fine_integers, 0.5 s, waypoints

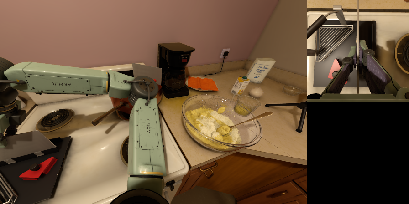R 560 382 1049, 0 50 -86, 100 1 0, 2. Base. Camera 238 -26 1358, 75 -23 -62, -30 -95 0
56023,38159,104914,-19126,-19365,-5171,223,0,0,0

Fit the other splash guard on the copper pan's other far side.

57323,37329,115920,-19460,-19082,-5230,0,6,-5,0
